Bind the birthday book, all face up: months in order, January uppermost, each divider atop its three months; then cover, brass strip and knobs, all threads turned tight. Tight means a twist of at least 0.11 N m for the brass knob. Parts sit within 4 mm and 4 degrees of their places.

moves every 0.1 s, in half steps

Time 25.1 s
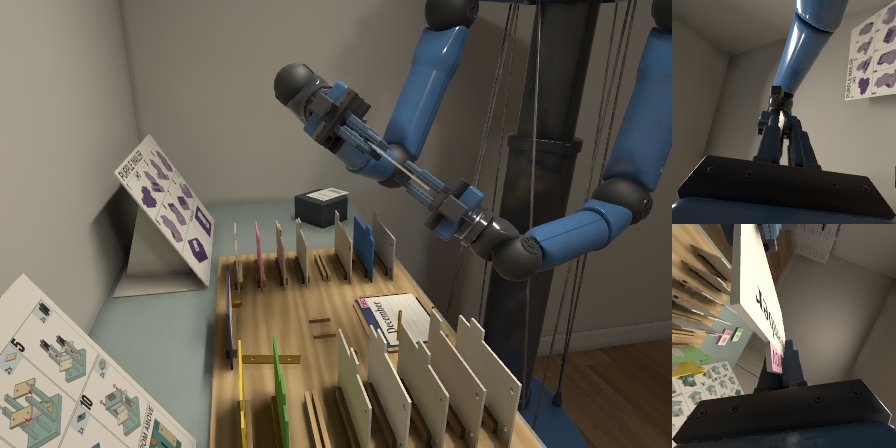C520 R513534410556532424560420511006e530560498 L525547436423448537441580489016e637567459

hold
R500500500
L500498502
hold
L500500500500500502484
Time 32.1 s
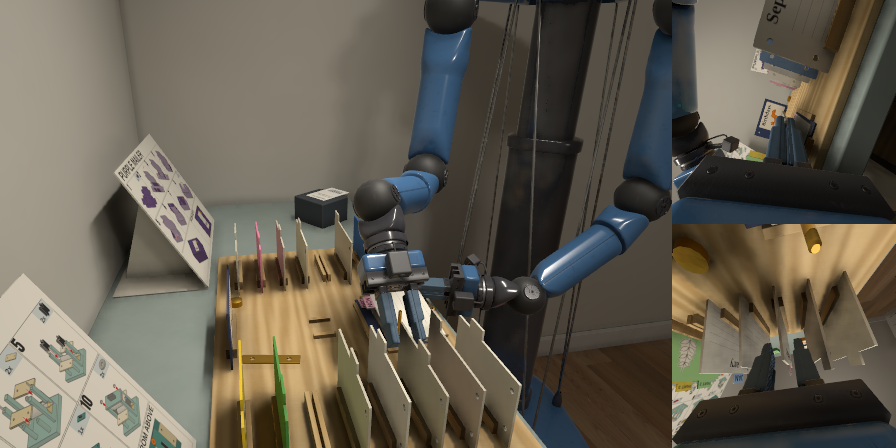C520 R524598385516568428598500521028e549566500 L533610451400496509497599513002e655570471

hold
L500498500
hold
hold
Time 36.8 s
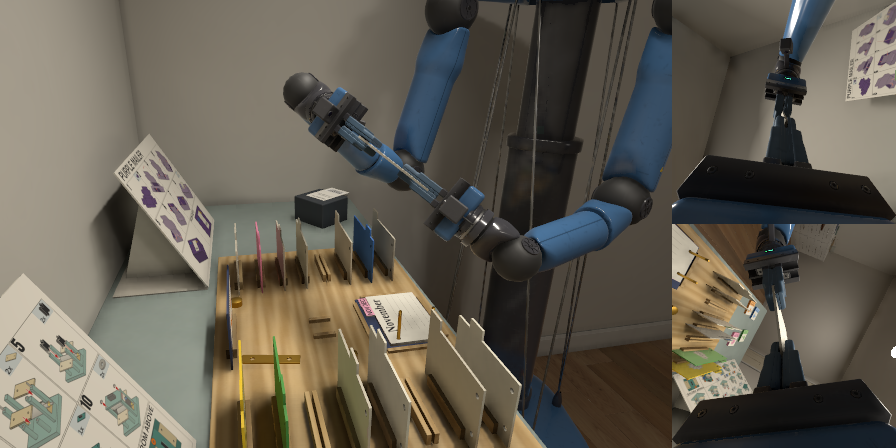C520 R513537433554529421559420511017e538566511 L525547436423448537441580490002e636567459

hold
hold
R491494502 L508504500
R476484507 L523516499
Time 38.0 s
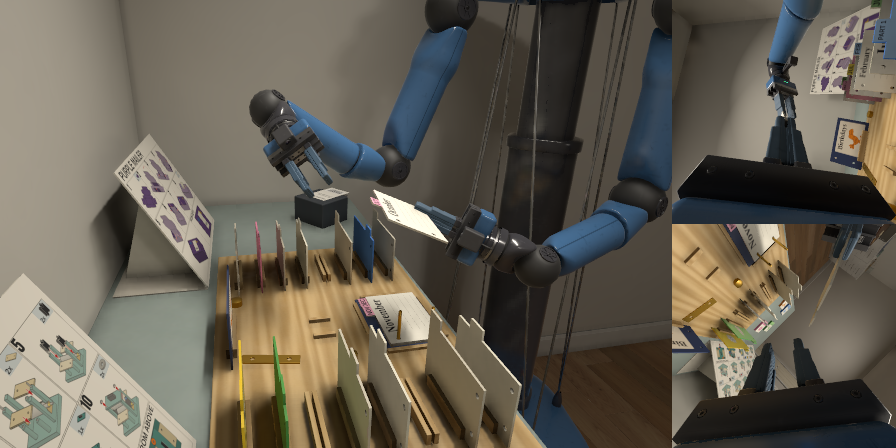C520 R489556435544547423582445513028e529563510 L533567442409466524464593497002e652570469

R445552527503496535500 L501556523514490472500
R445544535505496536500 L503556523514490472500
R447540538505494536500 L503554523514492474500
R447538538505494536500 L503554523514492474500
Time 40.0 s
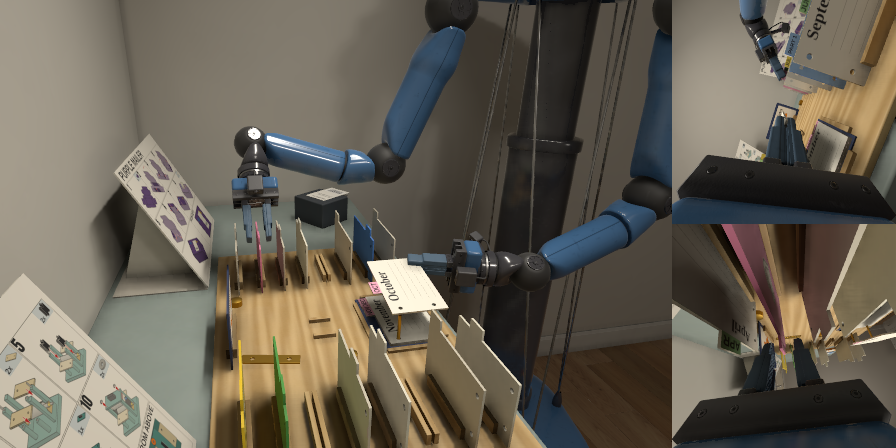C520 R459592464515570430598500521028e528564518 L533597451400496509497599513002e661570473

R497540516500500502500 L500510500
R498530510 L500508500
R499516506
L500500500
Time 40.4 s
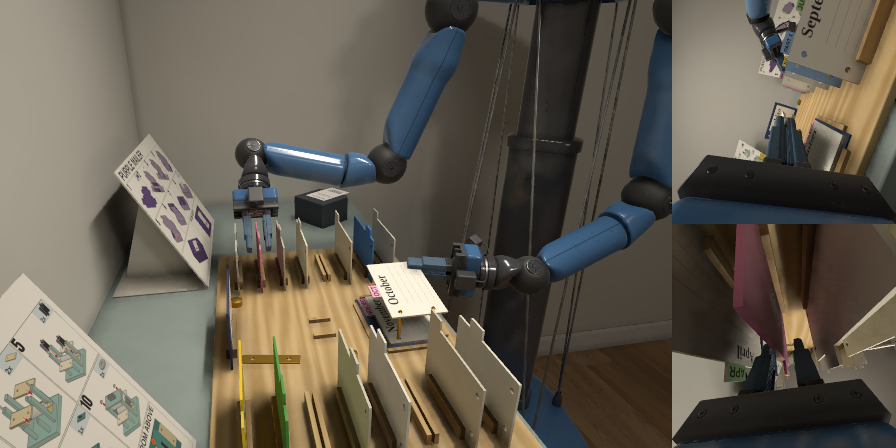C520 R459598466514570430598500521028e529564519 L533599451400496509497599513002e660570473

hold
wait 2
R500500498500500500472 L500502500
L500504500
L500510500
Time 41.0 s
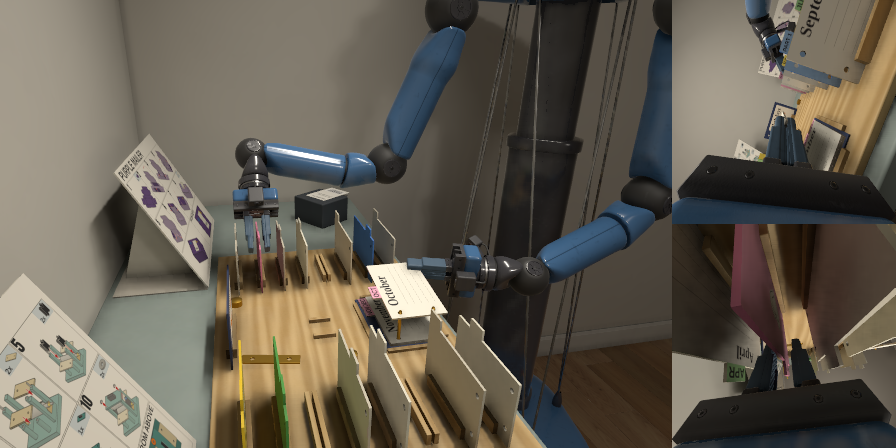C520 R459598465514570430598500521016e529564519 L533599451400496509497599513002e660570473

L502518500
L502534500
L500546500
L500542500
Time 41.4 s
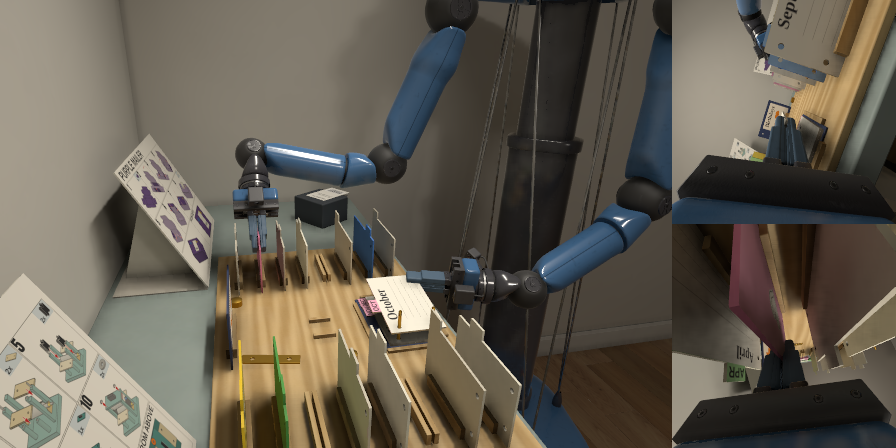C520 R459598465514570430598500521007e529564519 L533607451400496509497599513002e657570472

L500528500
L500514500
hold
hold
hold
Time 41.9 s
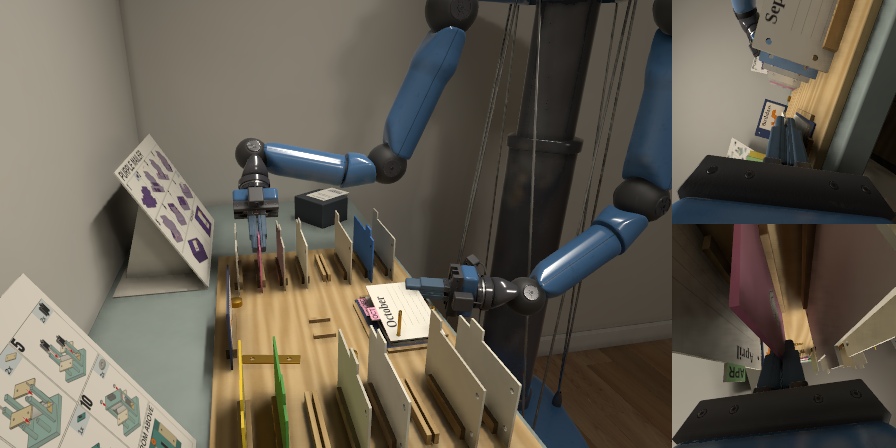C520 R459598465514570430598500521007e529564519 L533610451400496509497599513002e654570471

L502500500500500500514
hold
hold
hold
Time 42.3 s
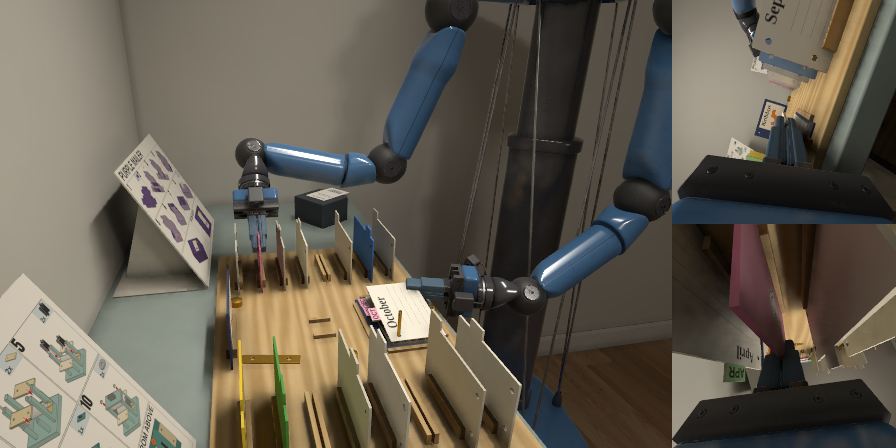C520 R459598465514570430598500521007e529564519 L533610451400496509497599513010e655570471

hold
hold
R500488500 L499500506
R500470500 L499500516
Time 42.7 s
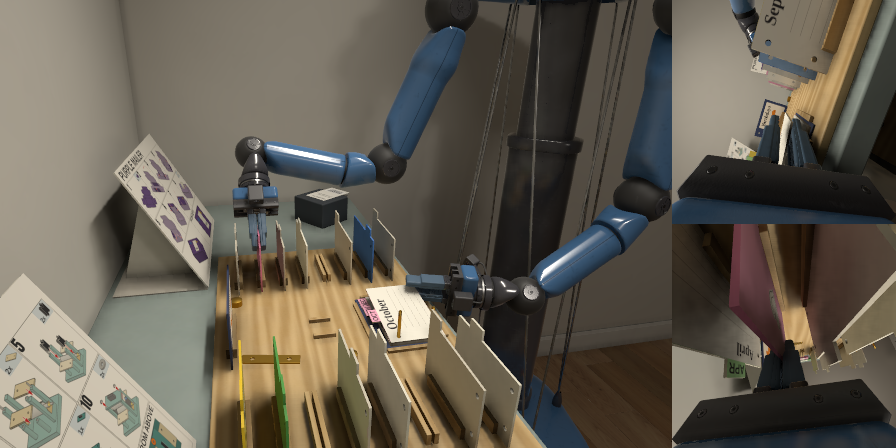C520 R459596465514570430598500521007e529564519 L533610452400496509497599513016e655570471

R499452496498502498500 L500500529
R499434485495506495500 L500500537
R496420471491510492500 L502496537
R493412456488514489500 L507492534
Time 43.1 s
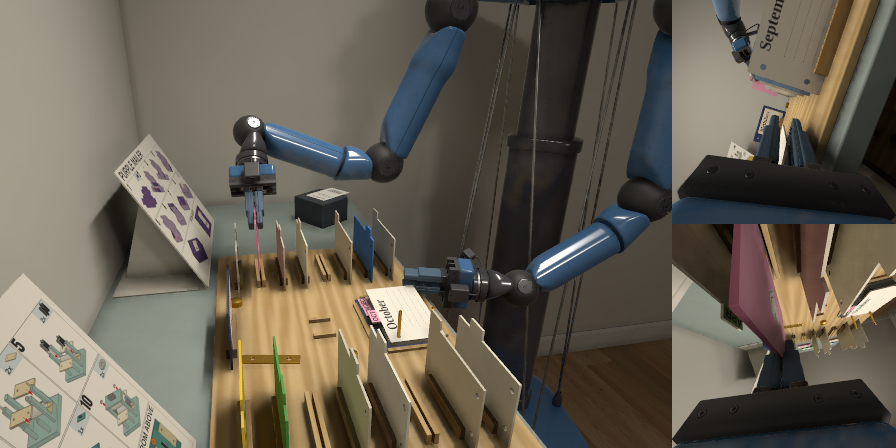C520 R458581461513567427599497515007e527563518 L533610459400496509497599513016e657570471

R491410447486518487500 L515480524500502502500
R492408443485520486500 L521464509497502505500
R498410442485520484500 L518450492494504511500
R512418445488516481500 L507438475492506517500
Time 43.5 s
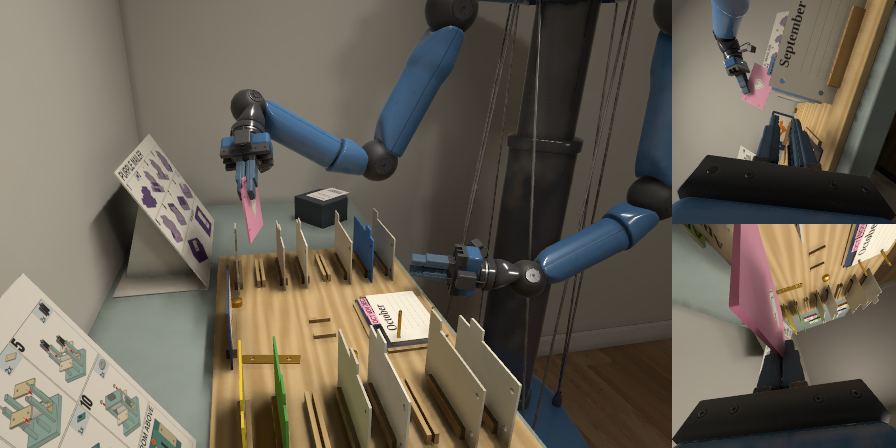C520 R457561448509557419599486501007e523561515 L537601460401491511492599510016e663569473

R534434446491508477500 L497432465489508520500
R559450445496500472500 L494428460487508522500
R577460445499494467500 L494426460489508524500
R586464445501492465500 L494428460489508524500
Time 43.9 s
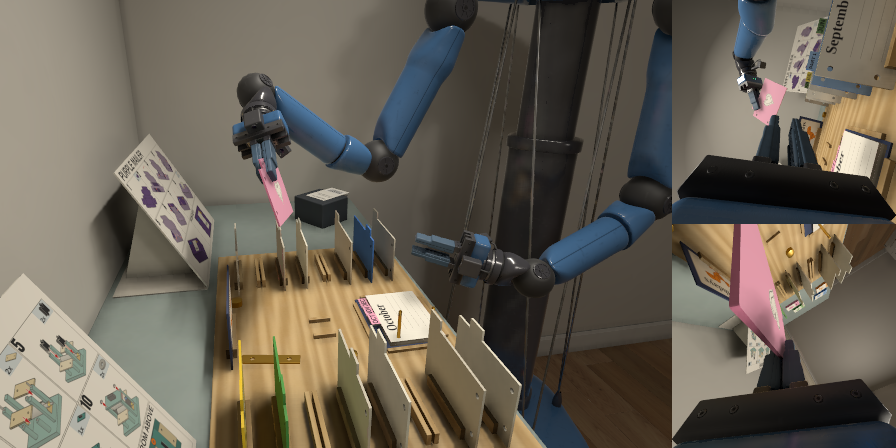C520 R471551436521552417594465502007e523560510 L536585451405475519475597502016e659570473

R589466446501492465500 L494428460487506524500
R589466448501492467500 L494428460487506524500
R587466447501490467500 L494428460489508524500
R587464447501490465500 L494428460489508522500
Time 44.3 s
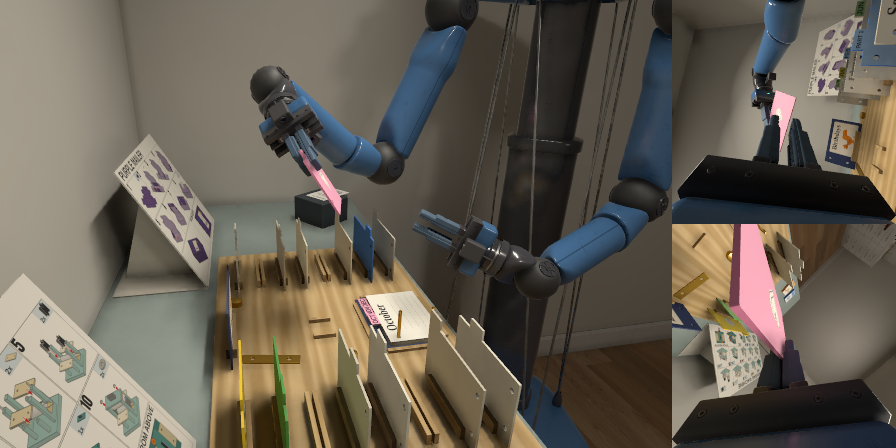C520 R490543424539546420581442507007e525561505 L535570442412461527459591495016e652570469

R587464447499492465500 L496428462489508522500
R587464447499492465500 L496428462487508524500
R580466452501492467500 L493434468489506522500
R569470457502492474500 L487444477492506517500
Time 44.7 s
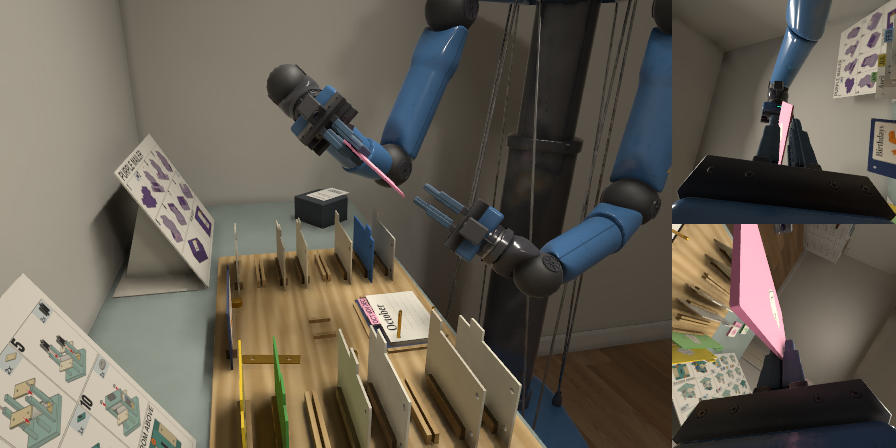C520 R509536413553535423564424510007e529561500 L533555435421450535444582490016e643569462

R547478471500496482500 L480454489494504511500
R521490490500498492500 L472464504
L470474514
L472480514
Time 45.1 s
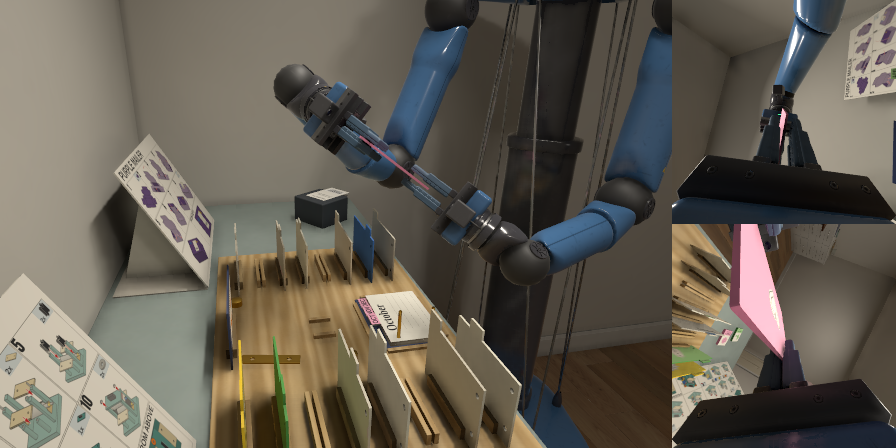C520 R513534410557531424559420511007e530561498 L527548436423448537441580489016e638568459

L481488510
L493494505
R500500498
hold
